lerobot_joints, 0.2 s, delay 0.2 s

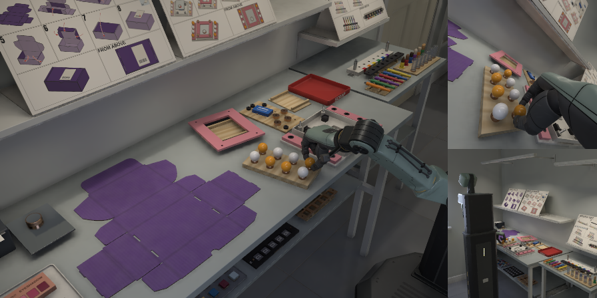R joints 44 4 125 -48 -97 46, 294 -425 846, -10 -26 -96, -33 -90 28, 11, tips 19 34 148, 21 76 150, 8 53 86, -13 48 76. Torso joints 534. Base. Camera 1216 152 1623, -57 -59 -57, -71 71 -2
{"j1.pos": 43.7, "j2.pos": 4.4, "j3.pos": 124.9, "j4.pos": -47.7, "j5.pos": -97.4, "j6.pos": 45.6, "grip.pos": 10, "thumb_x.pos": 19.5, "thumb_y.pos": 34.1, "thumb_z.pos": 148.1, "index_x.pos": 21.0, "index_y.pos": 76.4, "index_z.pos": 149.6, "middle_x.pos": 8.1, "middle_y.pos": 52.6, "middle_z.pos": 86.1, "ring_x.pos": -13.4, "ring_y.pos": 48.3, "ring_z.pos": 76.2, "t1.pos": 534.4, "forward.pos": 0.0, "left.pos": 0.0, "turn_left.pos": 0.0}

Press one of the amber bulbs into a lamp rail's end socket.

{"j1.pos": 45.9, "j2.pos": 6.7, "j3.pos": 128.1, "j4.pos": -48.1, "j5.pos": -100.7, "j6.pos": 41.2, "grip.pos": 0, "thumb_x.pos": 21.9, "thumb_y.pos": 59.8, "thumb_z.pos": 139.3, "index_x.pos": 24.8, "index_y.pos": 51.2, "index_z.pos": 140.6, "middle_x.pos": 8.2, "middle_y.pos": 52.6, "middle_z.pos": 79.9, "ring_x.pos": -13.4, "ring_y.pos": 48.8, "ring_z.pos": 71.6, "t1.pos": 534.4, "forward.pos": -0.1, "left.pos": 0.0, "turn_left.pos": 0.0}
